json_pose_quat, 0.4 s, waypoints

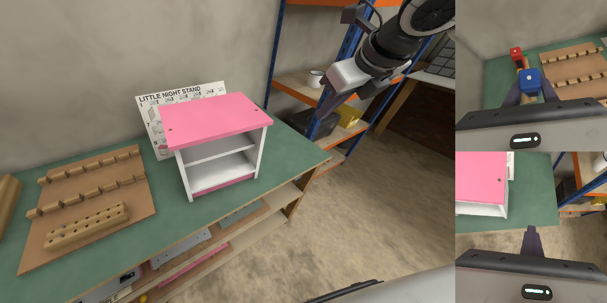R 461 -362 356, 46 -14 -88, 2 -99 17, 0. L 539 645 260, 68 11 -73, 16 -99 0, 42. Base. Head -15 43. Camera 150 -21 584, 70 -19 -69, -26 -97 0
{"right": {"position": [0.461, -0.362, 0.356], "rotation": [0.080, 0.968, 0.032, 0.235], "gripper": 0.000}, "left": {"position": [0.539, 0.645, 0.260], "rotation": [0.030, -0.927, -0.072, -0.367], "gripper": 0.042}, "base": [0.000, 0.000, 0.000], "head": [-0.260, 0.758]}

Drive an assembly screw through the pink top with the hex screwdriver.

{"left": {"position": [0.498, 0.496, 0.262], "rotation": [-0.049, -0.921, 0.126, -0.366], "gripper": 0.032}}
